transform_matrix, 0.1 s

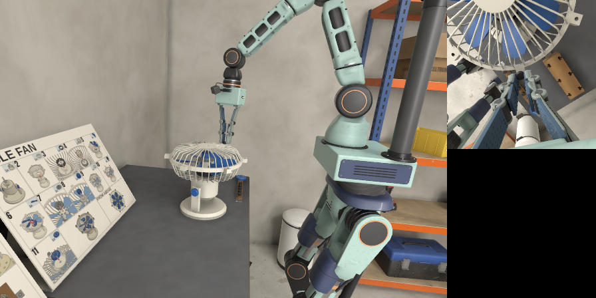R 439 -36 229, 3 10 -99, 93 -37 -1, 13. Base. Camera 369 941 449, 7 -96 -26, -99 -10 7
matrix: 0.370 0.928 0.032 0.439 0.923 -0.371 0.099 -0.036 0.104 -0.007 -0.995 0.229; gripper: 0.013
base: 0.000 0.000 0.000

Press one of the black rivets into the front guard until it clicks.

matrix: 0.370 0.928 0.033 0.439 0.923 -0.372 0.099 -0.036 0.104 -0.006 -0.995 0.220; gripper: 0.000
